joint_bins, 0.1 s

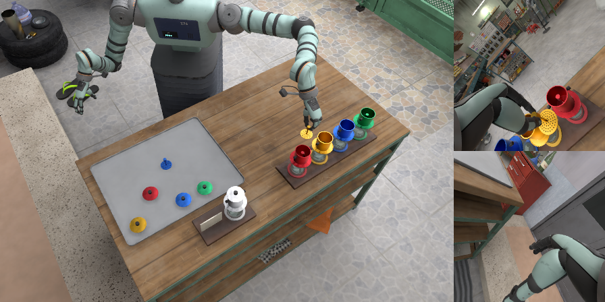R joints 14 22 21 137 64 -132 66, 425 -367 794, 0 0 -100, 94 -33 0, 81, tips 13 -10 103, 18 89 104, 3 90 105. L joints 71 95 -47 82 96 -87 77, 579 560 972, 0 -1 -100, -75 -66 1, 2, tips 13 -29 105, 14 -50 105, 5 -38 53. Torso joints 147. Base. Camera 1401 357 1961, -57 -6 -82, -12 99 0

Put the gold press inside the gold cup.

128 128 128 128 128 128 128 255 128 128 128 128 128 128 128 128 128 126 127 128 116 126 133 122 0 128 128 128 128 128 128 128 128 128 128 128 128 128
